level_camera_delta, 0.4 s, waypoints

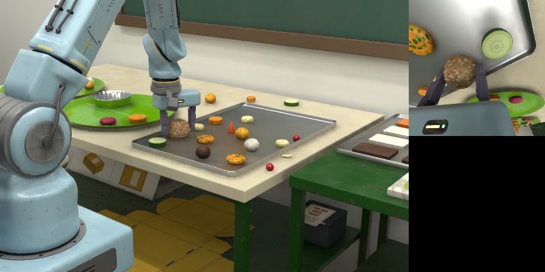R -87 408 1264, 0 100 0, -91 0 -42, 56. Camera 435, 0 32 95, 100 0 0

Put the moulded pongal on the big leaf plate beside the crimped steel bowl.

R500476500500500500499
